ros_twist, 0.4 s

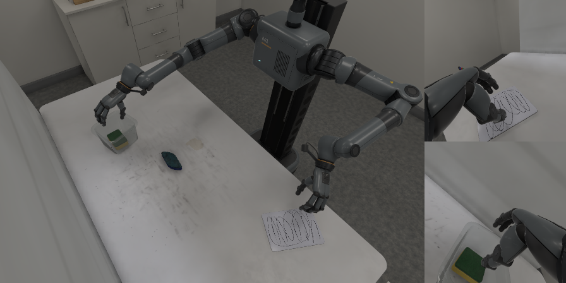R 834 -256 166, 31 4 -95, 94 12 31, 74, tips 17 1 124, 28 92 125, 6 92 125, -17 92 121. L 444 500 129, 45 -13 -88, -55 -82 -16, 50, tips 17 -13 123, 27 -80 125, 6 -80 125, -16 -80 121. Camera 964 628 987, -39 -49 -78, -79 61 1

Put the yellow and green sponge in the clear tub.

right_twist: {linear: {x: -0.188, y: 0.005, z: 0.088}, angular: {x: 0.01, y: 0.00, z: -0.01}}
right_gripper: {position: 0.075}
right_thumb: {thumb_x: 0.000, thumb_y: 0.000, thumb_z: 0.000}
right_index: {index_x: 0.000, index_y: 0.000, index_z: 0.000}
right_middle: {middle_x: 0.000, middle_y: 0.000, middle_z: 0.000}
right_ring: {ring_x: 0.000, ring_y: 0.000, ring_z: 0.000}
left_twist: {linear: {x: 0.000, y: 0.000, z: 0.000}, angular: {x: 0.00, y: 0.00, z: 0.00}}
left_gripper: {position: 0.050}
left_thumb: {thumb_x: 0.000, thumb_y: 0.000, thumb_z: 0.000}
left_index: {index_x: 0.000, index_y: 0.000, index_z: 0.000}
left_middle: {middle_x: 0.000, middle_y: 0.000, middle_z: 0.000}
left_ring: {ring_x: 0.000, ring_y: 0.000, ring_z: 0.000}
